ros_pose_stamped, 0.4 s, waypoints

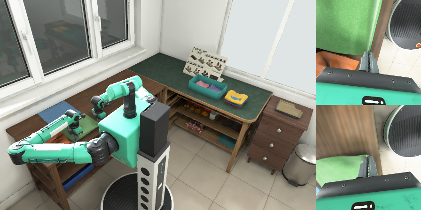R 439 -109 796, 4 0 -100, -99 11 -4, 3. L 456 104 797, 4 -1 -100, -100 9 -4, 2. Base. Camera -588 786 1963, 41 -69 -60, -84 -54 5
right_pose: {position: {x: 0.4392, y: -0.1087, z: 0.7962}, orientation: {x: -0.666, y: 0.746, z: -0.014, w: 0.012}}
right_gripper: {position: 0.0034}
left_pose: {position: {x: 0.4564, y: 0.1043, z: 0.7967}, orientation: {x: -0.674, y: 0.739, z: -0.014, w: 0.012}}
left_gripper: {position: 0.0025}
base: {forward: 0.0000, left: 0.0000, turn_left: 0.000}

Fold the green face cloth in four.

right_pose: {position: {x: 0.4540, y: -0.1103, z: 0.8366}, orientation: {x: -0.667, y: 0.745, z: 0.001, w: 0.000}}
right_gripper: {position: 0.0048}
left_pose: {position: {x: 0.4718, y: 0.1023, z: 0.8362}, orientation: {x: -0.673, y: 0.739, z: 0.001, w: -0.001}}
left_gripper: {position: 0.0007}
